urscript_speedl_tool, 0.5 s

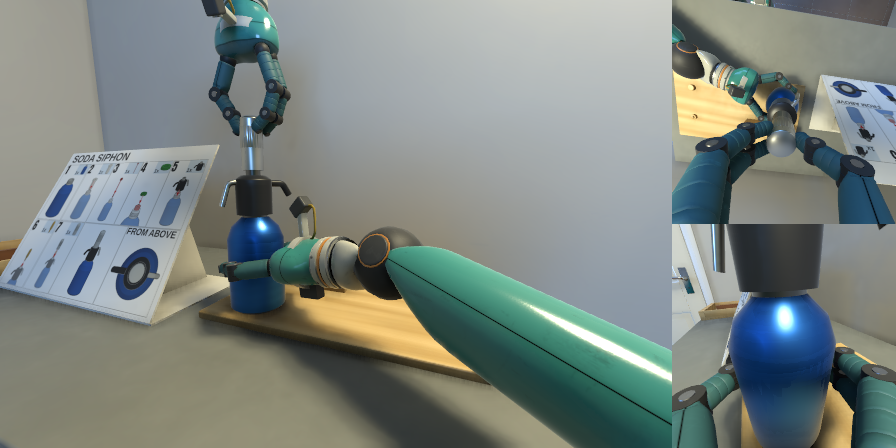R -126 118 407, -77 17 61, 62 -1 78, 69, tips 0 -44 145, 12 42 146, -12 43 146. L -123 -85 404, -1 100 0, -96 -1 26, 20, tips 0 18 144, 12 -19 146, -12 -19 146. Base. Head 23 8. Camera 197, 0 15 99, 100 0 0

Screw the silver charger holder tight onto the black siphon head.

speedl(in_tool([0.000, 0.000, 0.000, 0.00, 0.00, 0.00]), a=5) # right
rq_move(145) # right
set_thumb([0.000, 0.000, 0.000]) # right
set_index([0.000, 0.000, 0.000]) # right
set_middle([0.000, 0.000, 0.000]) # right
speedl(in_tool([-0.006, -0.003, 0.002, 0.00, 0.00, 2.17]), a=5) # left
rq_move(244) # left
set_thumb([0.000, 0.000, 0.000]) # left
set_index([0.000, 0.000, 0.000]) # left
set_middle([0.000, 0.000, 0.000]) # left
set_base([0.000, 0.000, 0.000])
set_head([0.00, 0.00])
